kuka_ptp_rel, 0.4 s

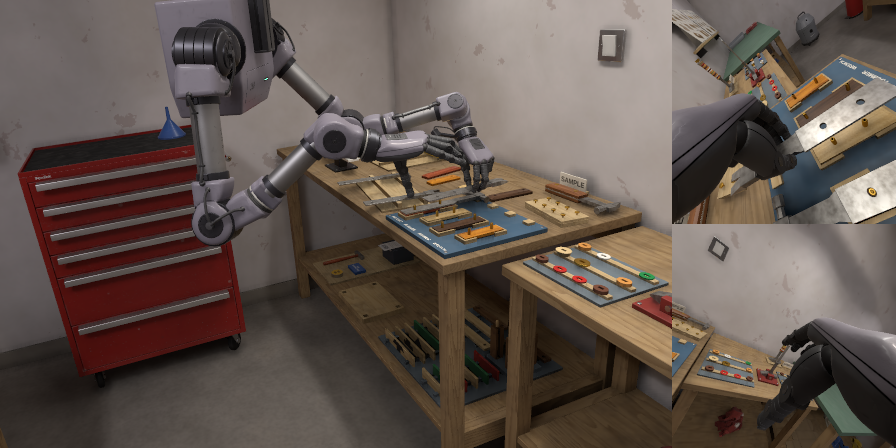R joints -5 12 136 18 -59 3, 494 -250 276, 53 18 -83, 82 13 56, 96, tips 15 -12 123, 26 105 124, 5 106 125, -16 106 122, -40 102 103. L joints 34 5 70 37 -86 -59, 609 217 95, -1 -1 -100, -50 87 0, 18, tips 15 -30 124, 22 -63 125, 5 -62 125, -12 -43 56, -28 -40 50. Torso joints 600. Base. Camera 485 -1336 606, -17 92 -36, 99 15 -8

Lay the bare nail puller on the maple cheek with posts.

R: PTP_REL {A1 0.06, A2 -0.06, A3 -0.04, A4 0.00, A5 -0.01, A6 -0.05}
L: PTP_REL {A1 0.79, A2 0.45, A3 -7.72, A4 2.47, A5 4.81, A6 -5.25}
L: GRIP(3.3)
